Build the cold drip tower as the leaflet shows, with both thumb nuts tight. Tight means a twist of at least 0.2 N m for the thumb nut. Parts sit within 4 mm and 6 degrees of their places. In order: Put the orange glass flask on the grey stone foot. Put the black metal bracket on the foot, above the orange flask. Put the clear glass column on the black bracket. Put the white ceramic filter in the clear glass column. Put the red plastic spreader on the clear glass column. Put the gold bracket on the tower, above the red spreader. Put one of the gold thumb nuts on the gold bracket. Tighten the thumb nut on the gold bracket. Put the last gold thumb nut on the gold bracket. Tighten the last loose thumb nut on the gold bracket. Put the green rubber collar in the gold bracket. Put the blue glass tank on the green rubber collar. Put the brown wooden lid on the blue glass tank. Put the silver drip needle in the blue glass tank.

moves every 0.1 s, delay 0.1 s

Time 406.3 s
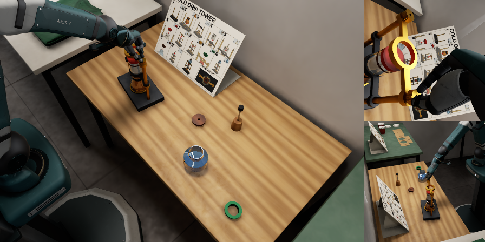C556 R462674441531595495520498598001t514535625i516557625m506543574e403573355

R501519500499505505500
R502519499500512511500t502501500i499503502
R504518499502518515500t503502500
R505519498504523518500t504502500i499504502
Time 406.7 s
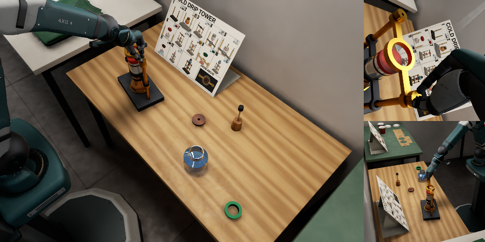C556 R462674442522597495531498595001t512534625i516556625m506543574e404573356

R505519497507527519500t505503499i499505501
R504519495508528518500i499506502
R504519495510527517500t507504499i499506501
R503520495512527515500i499506502
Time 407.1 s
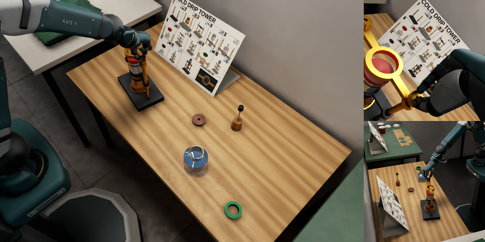C556 R463674441497600505565498576001t512534624i516556625m506543574e405574356

R502520494512524513500t508504500
R502520495510520511500t509503500i498506501
R502520497506513508500t510503500i498506501
hold
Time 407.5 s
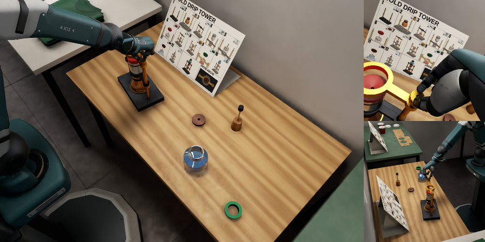C556 R463674440487596526585498552000t512536623i516558626m506543574e405573353

Rt510500501
Rt505502500i499497499
R501519500t504506499i500493498m501500497
R501511500t504508498i501491497
R501501499t504509498i501490497m500500497
